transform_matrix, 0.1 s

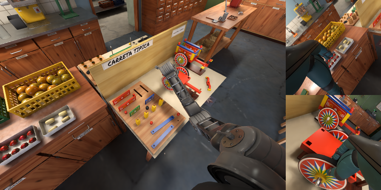R 450 -644 986, 0 -9 -100, -2 -100 9, 6, tips 16 34 125, 21 54 126, 4 55 126, -12 54 122. L 420 401 1342, 0 0 -100, -88 47 0, 96, tips 15 12 123, 21 -106 124, 4 -106 125, -13 -107 122. Base. Head -48 55. Camera 209 -53 1603, 39 -43 -81, -74 -67 0
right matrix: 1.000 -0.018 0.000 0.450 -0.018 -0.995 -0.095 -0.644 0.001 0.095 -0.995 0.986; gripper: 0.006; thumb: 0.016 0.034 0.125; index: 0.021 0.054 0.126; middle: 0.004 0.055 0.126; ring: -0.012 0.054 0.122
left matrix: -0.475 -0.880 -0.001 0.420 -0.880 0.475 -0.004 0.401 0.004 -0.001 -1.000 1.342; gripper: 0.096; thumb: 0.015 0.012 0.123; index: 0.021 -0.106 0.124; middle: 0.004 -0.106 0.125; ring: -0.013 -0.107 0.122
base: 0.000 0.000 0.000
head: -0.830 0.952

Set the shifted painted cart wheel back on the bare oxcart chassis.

right matrix: 1.000 -0.017 -0.004 0.450 -0.018 -0.997 -0.081 -0.650 -0.002 0.081 -0.997 0.987; gripper: 0.000; thumb: 0.021 0.073 0.106; index: 0.019 0.024 0.108; middle: 0.005 0.049 0.123; ring: -0.012 0.050 0.120
